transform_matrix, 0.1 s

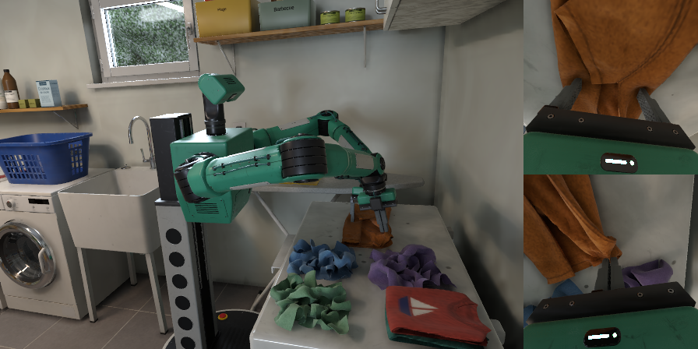R 631 -101 66, 22 -3 -97, 96 -17 23, 2. L 587 74 18, -3 -25 -97, 99 -12 0, 95. Base. Camera 531 -1210 551, -24 93 -26, 97 24 -6
right matrix: 0.169 0.960 0.224 0.631 0.986 -0.166 -0.032 -0.101 0.006 0.226 -0.974 0.066; gripper: 0.002
left matrix: 0.115 0.993 -0.029 0.587 0.960 -0.119 -0.253 0.074 -0.255 0.001 -0.967 0.018; gripper: 0.095
base: 0.000 0.000 0.000

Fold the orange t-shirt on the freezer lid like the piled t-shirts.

right matrix: 0.169 0.974 0.152 0.643 0.986 -0.168 -0.020 -0.100 0.007 0.153 -0.988 0.067; gripper: 0.003
left matrix: 0.110 0.993 -0.031 0.587 0.961 -0.115 -0.251 0.074 -0.253 -0.002 -0.968 0.017
